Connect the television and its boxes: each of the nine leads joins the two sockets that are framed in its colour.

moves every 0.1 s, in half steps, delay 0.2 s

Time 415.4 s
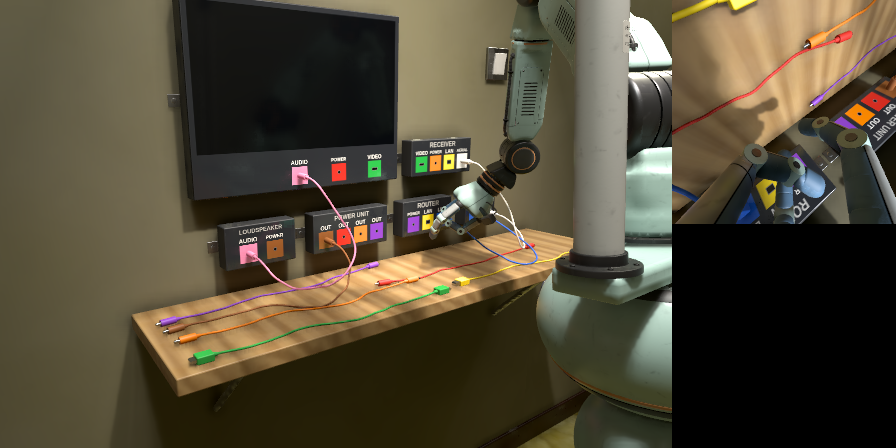C513 R560571537437576518427435520038t500528602i523513647m477513647e599441502

R508518459500464500500
R512512463500464500500
R515508466500464500500
R517504468500462498500
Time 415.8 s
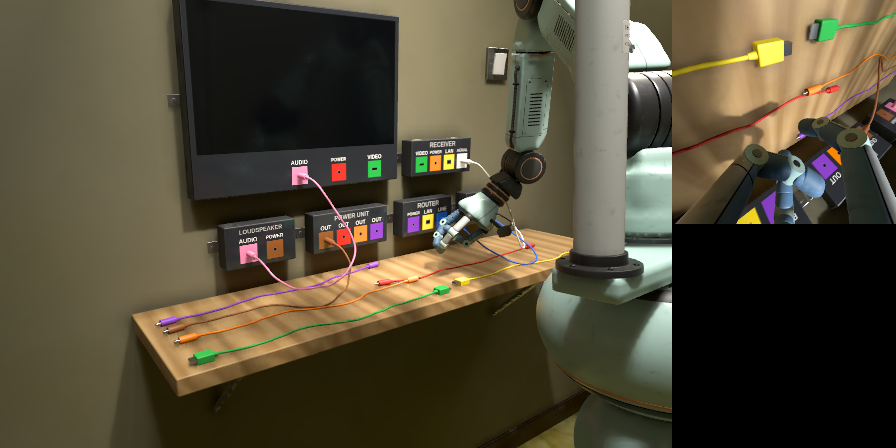C513 R561576527435576499424435498038t500528602i523513647m477513647e600445506

R519502470500462498500
R522502474500464498500
R526506475500464498500
R526512479500464498500
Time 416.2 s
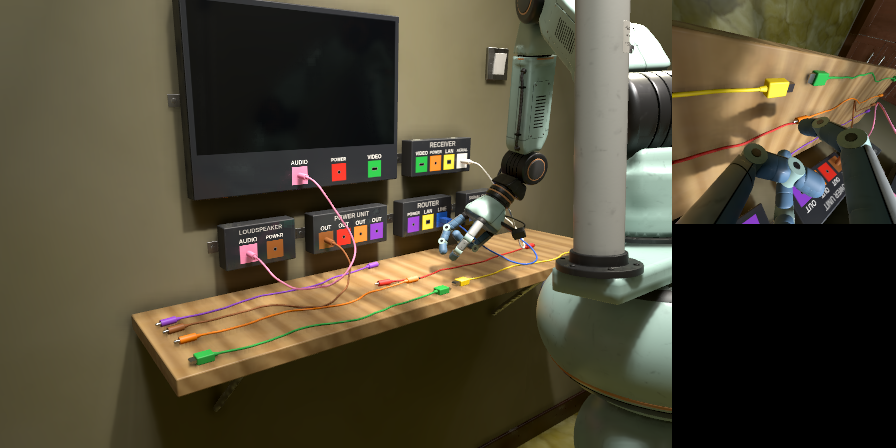C513 R565577519438576482427436477038t500528602i523513647m477513647e602447507

R521526486500472498500
R513536493500484498500
R506526495500492498500
hold
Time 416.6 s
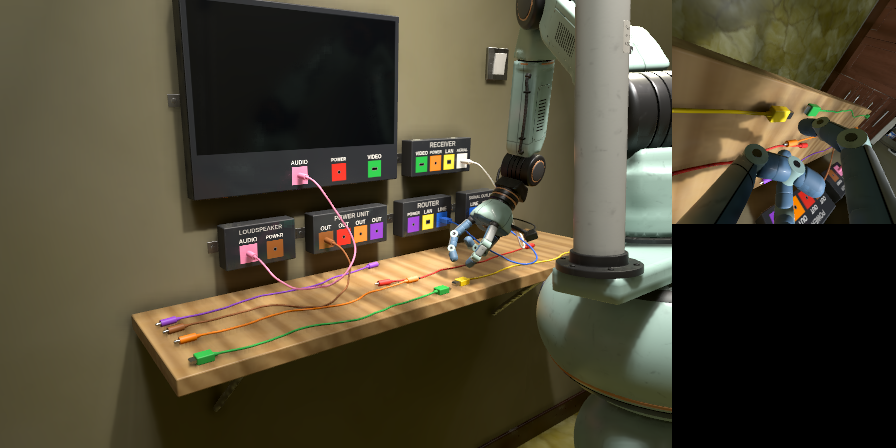C513 R571580514446577467434437460038t500528602i523513647m477513647e602450509

hold
hold
hold
R500504498
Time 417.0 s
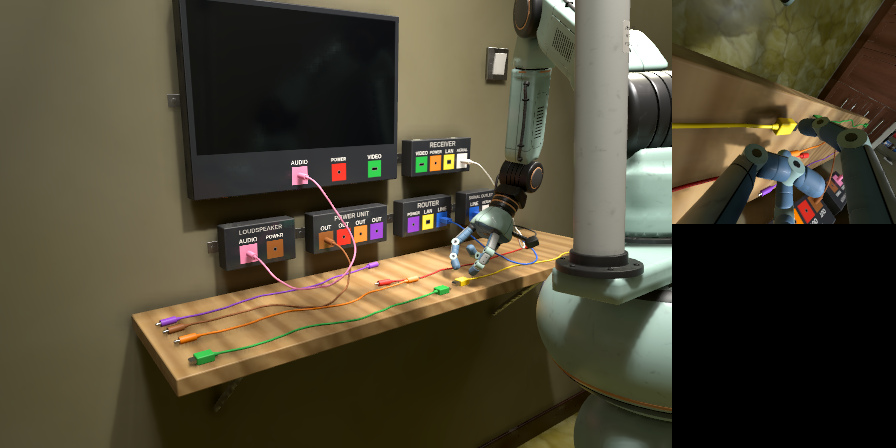C513 R572584514447578465435437457038t500528602i523513647m477513647e602452511

R500510498500498500500
R500512498500496500500
R500510498500496500500
R500510498
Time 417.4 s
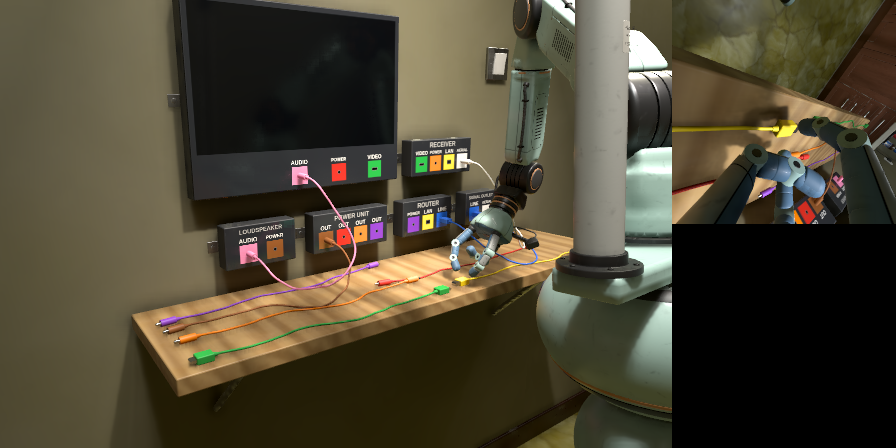C513 R572585513448578465435437457038t500528602i523513647m477513647e602453511

R500510500
R500510500
R500510500
R500510500
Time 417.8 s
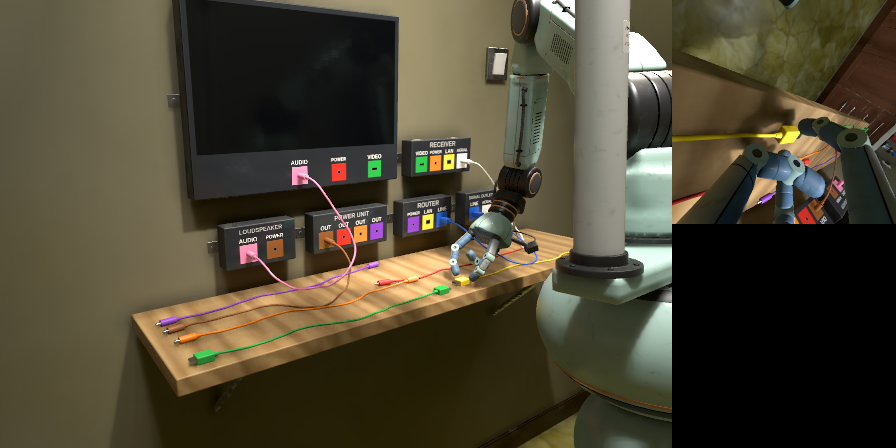C513 R571587513448578464436437456038t500528602i523513647m477513647e602455513

R500510500
R500512500
R500512500
R500500500m500499500
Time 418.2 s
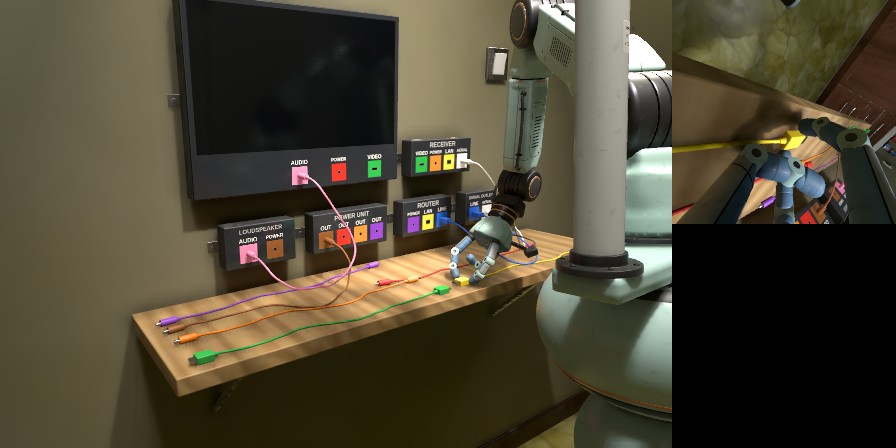C513 R571589513448578464436437456038t500528602i523513647m477513647e602457514

Ri500498500m499497500
Rm499497499
hold
hold
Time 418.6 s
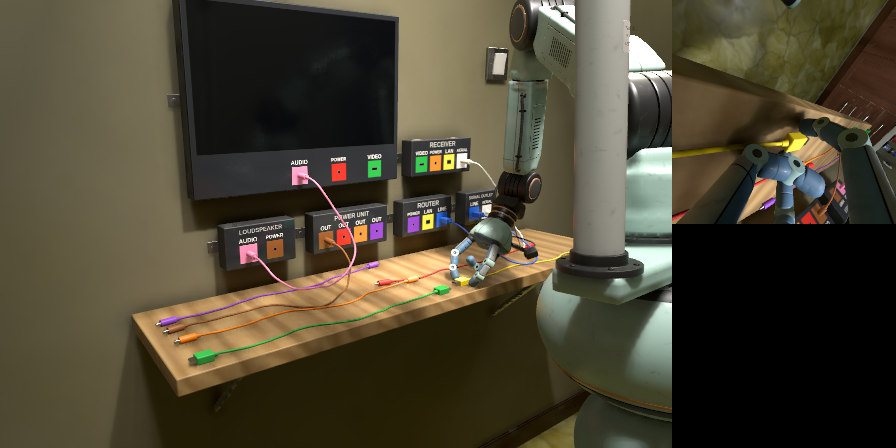C513 R571590513448578464436437456039t500528602i523513647m477514647e602458514

Ri499499499m500498500
Rm501498501
R500500500i499500499m501499501
R500498500i500501500m501499501
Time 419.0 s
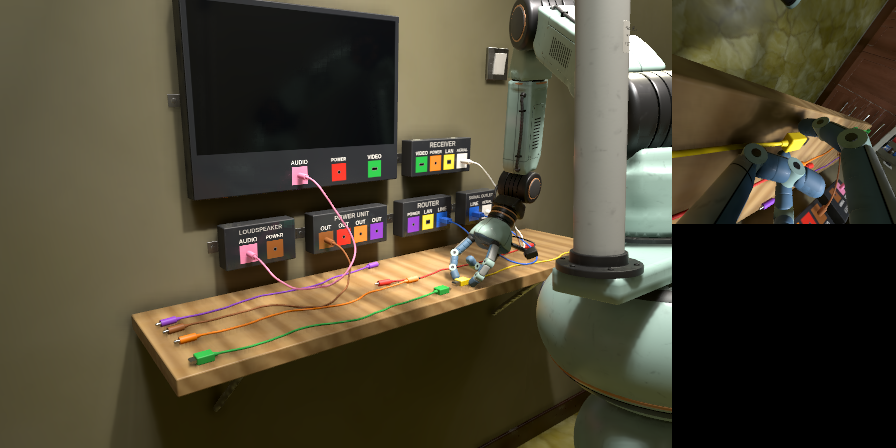C513 R571590513448578464436437456038t500528602i523513647m477513646e601458514

R500498500i501501501m501500501
hold
Rm500501500
Rm500501499
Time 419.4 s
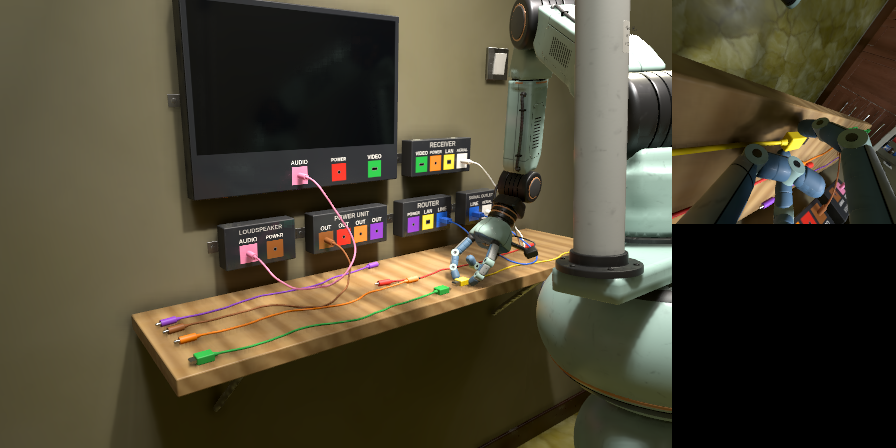C513 R571590513448578464436437456037t500528602i522513646m477512647e602457514

Ri490494501m512493500
Ri485491497m516490496
Ri484490495m517490494
Ri481489491m520486488
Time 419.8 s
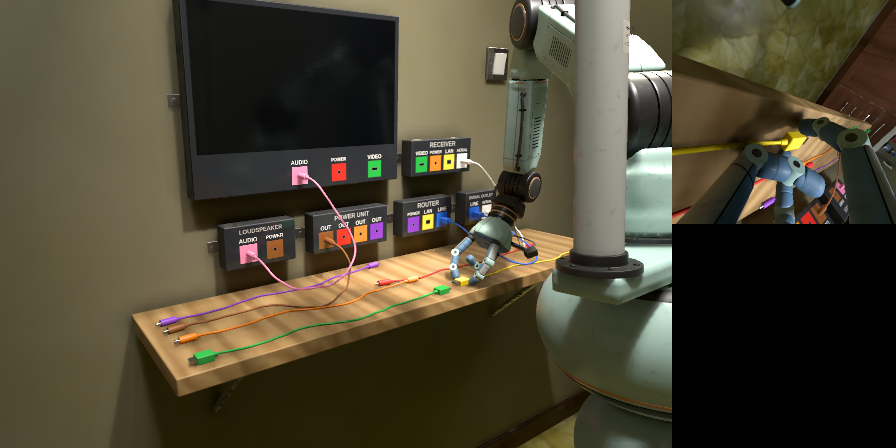C513 R571590513448578464436437456036t500528602i522513647m479512647e601457514

Ri480489489m520486487
Rm521487487
Rm521488487
Rm521489487
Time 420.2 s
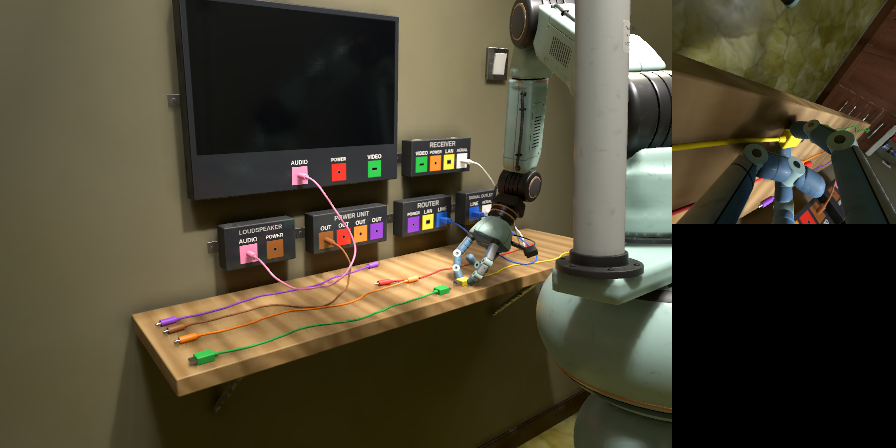C513 R571589513448577464436437456025t500528602i515507647m485507647e602457514

Rm521490487
hold
hold
R502482504500506500500
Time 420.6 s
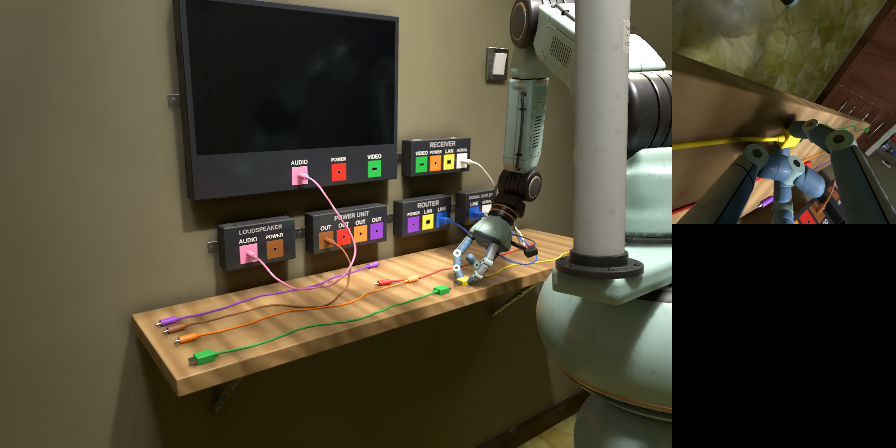C513 R571589513448577464436437456024t500528602i515506647m485506646e602457514

R503462506500514500500
R501460506500524500500
R501472508500532500500
R501484512500534500500
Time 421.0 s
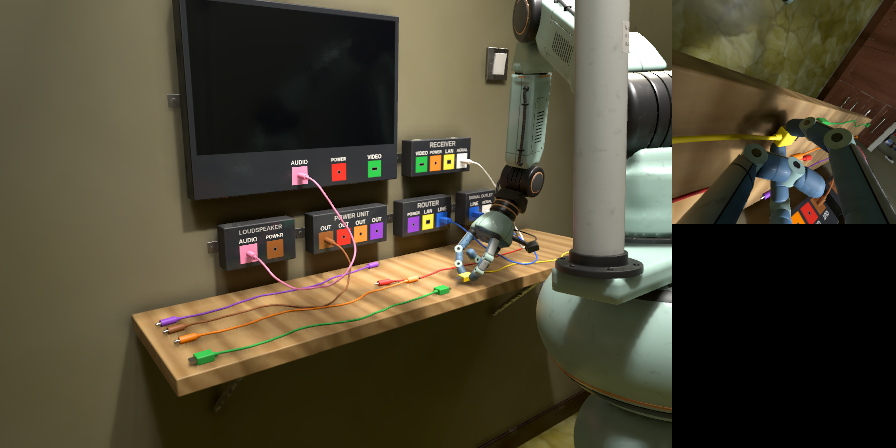C513 R572585514446577467434436459023t500528602i516501646m486500644e603453511

R499494514500536502500
R496498517500536502500
R494498517500536502500
R492496519500536502500
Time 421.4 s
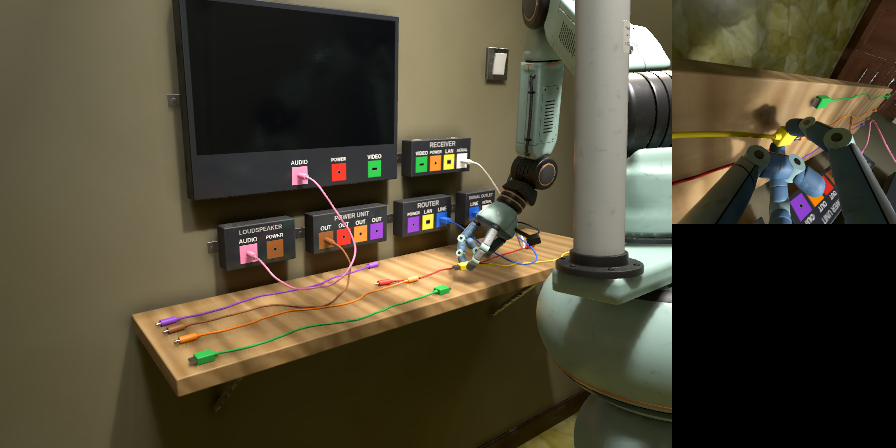C513 R571581516439577481427436477023t500528602i516501646m486499644e606449509

R490494523500536500500
R487490527500534500500
R483484532500536502500
R479478536500536502500
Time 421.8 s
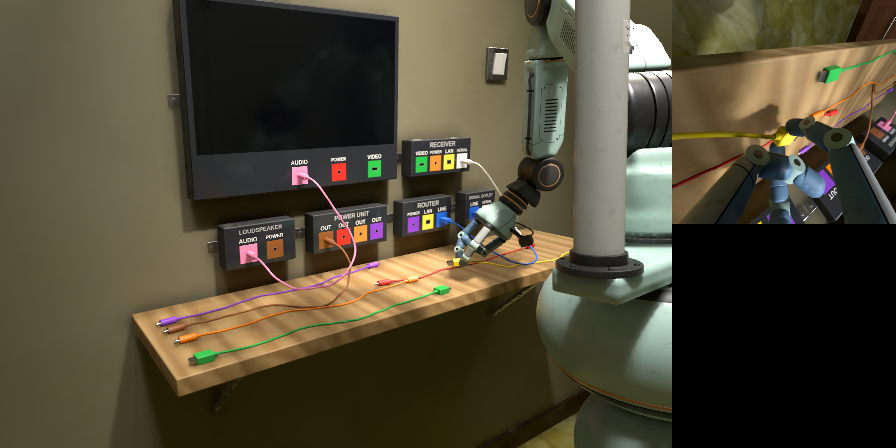C513 R569580521436576498424435498023t500528602i516501646m486499644e606447507

R480474538500536500500
R486474538500536500500
R490476537500536502500
R497480534500536502500
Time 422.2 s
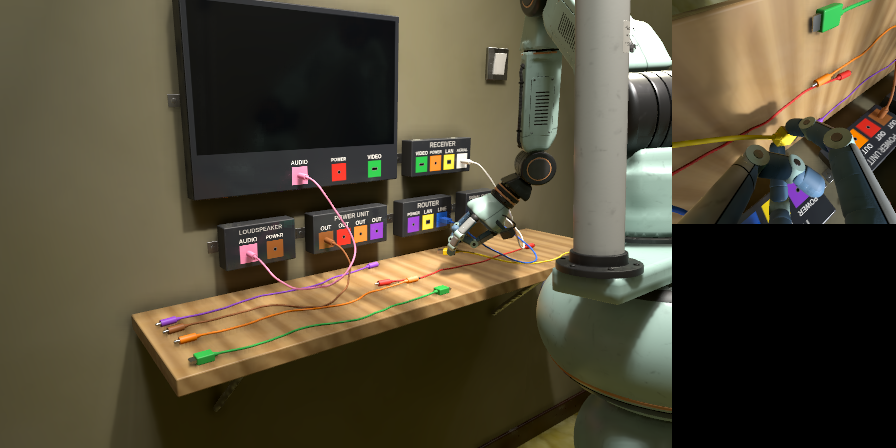C513 R565575530437576516426435519023t500528602i516501646m486499644e602443504

R505482530502536500500
R509486527502536500500
R513490527502536502500
R513494529500534502500
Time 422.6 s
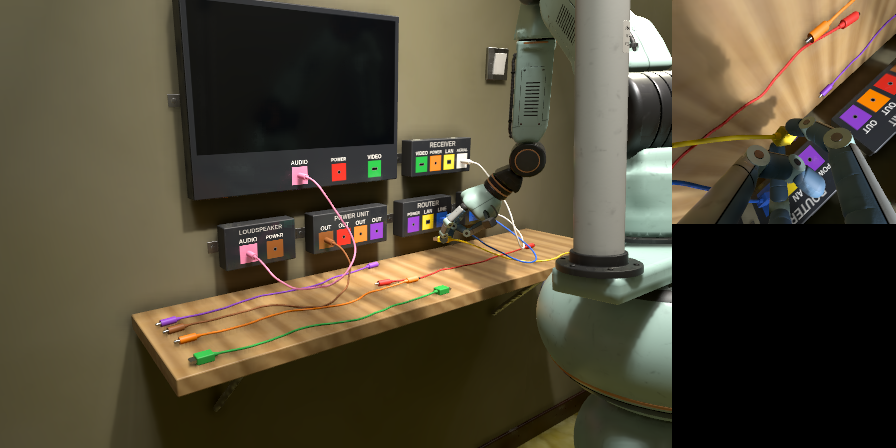C513 R565571538443575533435434538023t500528602i516501646m486499644e599439500

R511494533500536500500
R504494544502536500500
R495496555502532500500
R487500554502522500500
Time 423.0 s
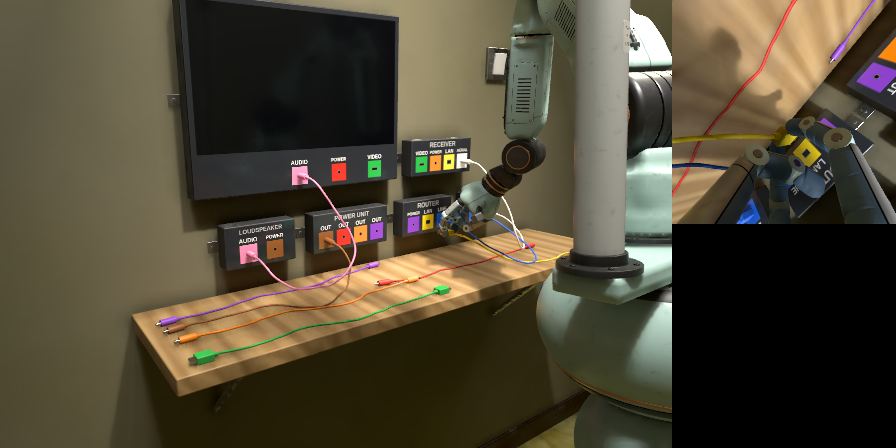C513 R568569545453575547448434554023t500528602i516501646m486499644e596437498

R480500546502512500500
R485500528
hold
R500498500500500500500
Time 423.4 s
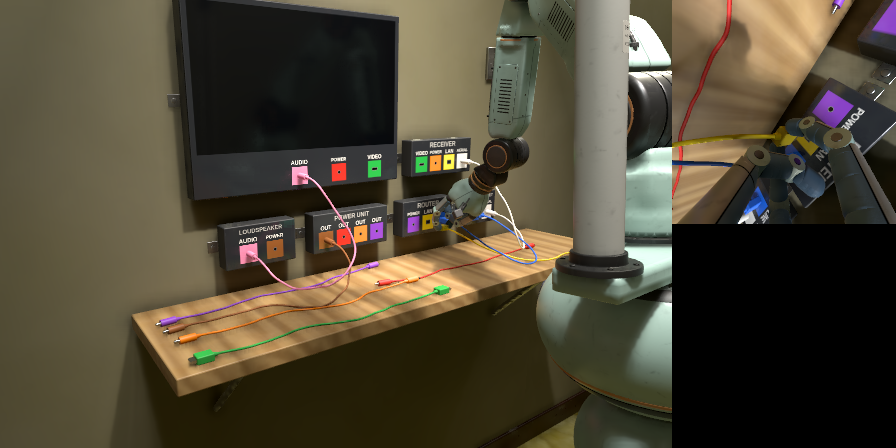C513 R566568556462574555458433561023t500528602i516501646m486499644e592439499

hold
hold
R498498504500496502500
R497498508502492502500
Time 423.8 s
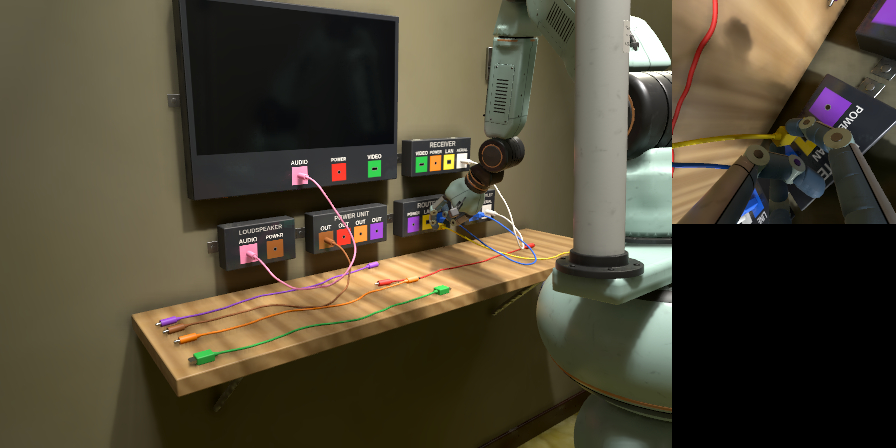C513 R565568557463574556458433562023t500528602i516501646m486499644e591439498

R495496511502490502500
R495496511502490504500
R497498506
hold
